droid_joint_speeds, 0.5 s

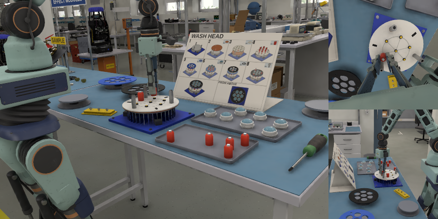R joints 10 28 -17 123 15 31 21, 389 -165 103, 0 0 -100, -86 -51 0, 20. Torso joints 439. Base. Camera -380 -1000 371, 67 68 -30, 70 -71 -6

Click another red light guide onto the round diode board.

[0.04, 0.09, 0.05, -0.01, 0.04, -0.08, -0.04, 1.00, 0.000, 0.000, 0.000, 0.000]
